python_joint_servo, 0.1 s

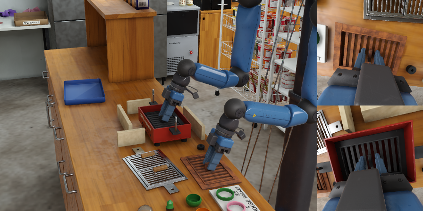R joints -10 -1 116 -7 -91 16, 502 -172 79, 42 -6 -91, -14 -99 0, 32. L joints -7 -5 111 0 -84 0, 485 164 26, 37 -5 -93, -13 -99 0, 29. Torso joints 831. Base. Camera 1221 1281 839, -39 -83 -40, -90 43 0
right.servo_j([-0.170, -0.019, 2.023, -0.127, -1.587, 0.279])
right.gripper.move(0.032)
left.servo_j([-0.126, -0.079, 1.931, 0.004, -1.466, -0.008])
left.gripper.move(0.029)
torso.move(0.831)
base.move(0.000, 0.000, 0.000)

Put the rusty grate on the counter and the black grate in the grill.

right.servo_j([-0.170, -0.020, 2.024, -0.127, -1.587, 0.279])
left.servo_j([-0.126, -0.080, 1.932, 0.005, -1.465, -0.008])
left.gripper.move(0.032)
